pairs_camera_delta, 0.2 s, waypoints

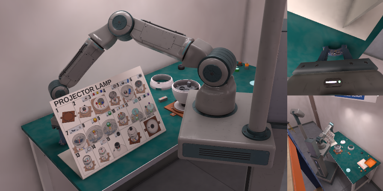R -319 176 1320, 5 87 48, -40 46 -79, 43. Base. Camera 790, -5 -88 -48

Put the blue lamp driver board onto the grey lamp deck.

position x=+0 y=-2 z=-1 grip=+9 | base forward=+0 left=+0 turn_left=+0.0
